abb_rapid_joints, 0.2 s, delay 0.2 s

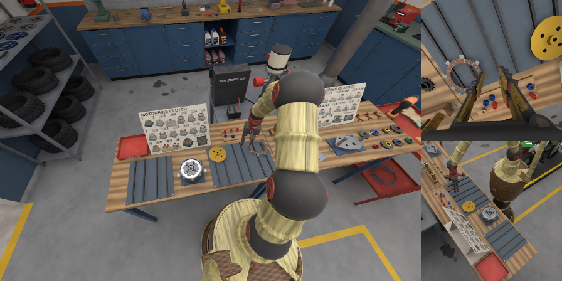R joints 19 18 37 91 1 33 1, 546 -170 77, 0 1 -100, 36 93 1, 36. Torso joints 321. Base. Camera 48 175 926, 55 -11 -83, -20 -98 0
MoveAbsJ [18.8,18.5,37.3,91.3,1.4,32.8,1.2], vmax, fine, tool0;
g_MoveTo 36.2;
Set_torso [321.3];
Set_base [0.0,0.0,0.0];

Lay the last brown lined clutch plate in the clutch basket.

MoveAbsJ [22.4,23.4,37.1,86.9,0.7,32.0,-0.3], vmax, fine, tool0;
